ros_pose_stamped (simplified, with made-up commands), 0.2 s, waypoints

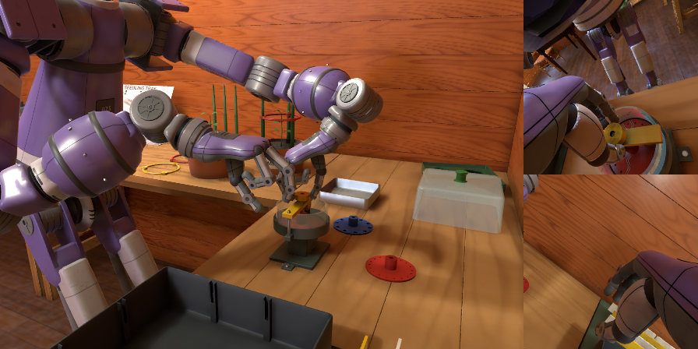R 519 -108 212, 47 8 -88, 87 15 47, 39, tips 15 20 124, 24 74 125, 6 74 126, -10 40 66. L 483 112 143, 0 -1 -100, 91 41 0, 29, tips 15 -25 124, 24 -69 125, 6 -69 125, -10 -41 65. Base. Camera 779 -630 434, -45 84 -30, 88 47 -1
right_pose: {position: {x: 0.5186, y: -0.1080, z: 0.2120}, orientation: {x: 0.625, y: 0.742, z: 0.188, w: 0.156}}
right_gripper: {position: 0.0389}
right_thumb: {thumb_x: 0.0146, thumb_y: 0.0200, thumb_z: 0.1244}
right_index: {index_x: 0.0242, index_y: 0.0740, index_z: 0.1253}
right_middle: {middle_x: 0.0060, middle_y: 0.0739, middle_z: 0.1255}
right_ring: {ring_x: -0.0100, ring_y: 0.0404, ring_z: 0.0664}
left_pose: {position: {x: 0.4828, y: 0.1123, z: 0.1431}, orientation: {x: 0.542, y: 0.840, z: -0.003, w: 0.002}}
left_gripper: {position: 0.0292}
left_thumb: {thumb_x: 0.0152, thumb_y: -0.0247, thumb_z: 0.1243}
left_index: {index_x: 0.0241, index_y: -0.0688, index_z: 0.1254}
left_middle: {middle_x: 0.0062, middle_y: -0.0690, middle_z: 0.1253}
left_ring: {ring_x: -0.0104, ring_y: -0.0407, ring_z: 0.0654}
base: {forward: 0.0000, left: 0.0000, turn_left: 0.000}

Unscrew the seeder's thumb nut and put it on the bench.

right_pose: {position: {x: 0.5186, y: -0.1074, z: 0.2119}, orientation: {x: 0.625, y: 0.742, z: 0.188, w: 0.155}}
right_gripper: {position: 0.0393}
right_thumb: {thumb_x: 0.0147, thumb_y: 0.0197, thumb_z: 0.1244}
right_index: {index_x: 0.0242, index_y: 0.0742, index_z: 0.1254}
right_middle: {middle_x: 0.0060, middle_y: 0.0741, middle_z: 0.1256}
right_ring: {ring_x: -0.0100, ring_y: 0.0404, ring_z: 0.0665}
left_pose: {position: {x: 0.4832, y: 0.1131, z: 0.1423}, orientation: {x: 0.564, y: 0.826, z: 0.001, w: 0.001}}
left_gripper: {position: 0.0217}
left_thumb: {thumb_x: 0.0152, thumb_y: -0.0287, thumb_z: 0.1243}
left_index: {index_x: 0.0241, index_y: -0.0638, index_z: 0.1253}
left_middle: {middle_x: 0.0062, middle_y: -0.0640, middle_z: 0.1253}
left_ring: {ring_x: -0.0104, ring_y: -0.0407, ring_z: 0.0655}
base: {forward: -0.0002, left: -0.0001, turn_left: 0.000}
